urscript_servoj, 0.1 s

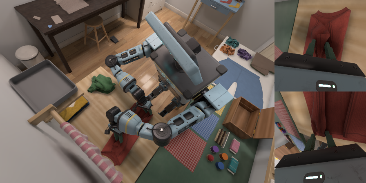R joints 95 25 -95 123 -106 53 -108, 282 61 791, -25 56 -79, 31 -73 -61, 34. L joints 115 2 -110 69 -112 104 -95, 579 113 807, 18 64 -74, 33 -75 -57, 32. Torso joints 373. Base. Camera 639 200 1709, -36 -32 -87, -82 55 14
servoj([1.6559, 0.4299, -1.6530, 2.1447, -1.8505, 0.9332, -1.8765]) # right
rq_move(175) # right
servoj([2.0060, 0.0298, -1.9151, 1.1984, -1.9592, 1.8077, -1.6645]) # left
rq_move(180) # left
set_torso([0.373])
set_base([0.000, 0.000, 0.0000])

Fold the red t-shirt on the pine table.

servoj([1.6647, 0.4289, -1.6473, 2.1542, -1.8464, 0.9432, -1.8655]) # right
servoj([2.0144, 0.0338, -1.9108, 1.2128, -1.9564, 1.8135, -1.6560]) # left
